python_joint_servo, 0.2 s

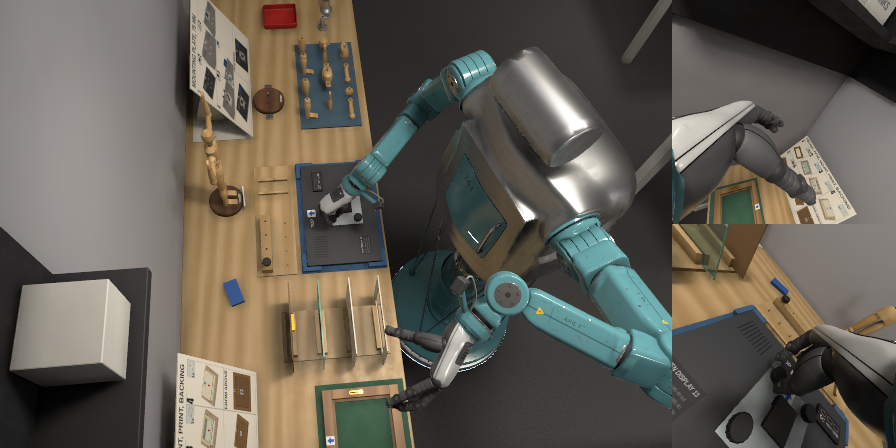R joints -3 31 -25 114 0 -64 43, 381 -238 56, -1 0 -100, 100 -9 -1, 4, tips 6 32 126, 27 57 126, 7 45 69. L joints -16 120 45 125 65 -72 156, 510 310 608, 79 -37 -49, -37 -92 11, 96, tips 15 12 123, 21 -106 124, 4 -106 125. Torso joints 392. Base. Camera 705 472 1591, -19 -40 -90, -92 38 3
right.servo_j([-0.061, 0.541, -0.435, 1.992, 0.005, -1.121, 0.752])
right.gripper.move(0.004)
right.move_thumb(0.006, 0.032, 0.126)
right.move_index(0.027, 0.057, 0.126)
right.move_middle(0.007, 0.045, 0.069)
left.servo_j([-0.278, 2.095, 0.791, 2.179, 1.128, -1.250, 2.719])
left.gripper.move(0.096)
left.move_thumb(0.015, 0.012, 0.123)
left.move_index(0.021, -0.106, 0.124)
left.move_middle(0.004, -0.106, 0.125)
torso.move(0.392)
base.move(0.000, 0.000, 0.000)

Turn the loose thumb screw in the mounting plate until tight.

right.servo_j([-0.060, 0.545, -0.432, 1.988, 0.005, -1.117, 0.750])
right.gripper.move(0.000)
right.move_thumb(0.015, 0.043, 0.123)
right.move_index(0.023, 0.048, 0.122)
left.servo_j([-0.278, 2.097, 0.792, 2.179, 1.129, -1.250, 2.720])
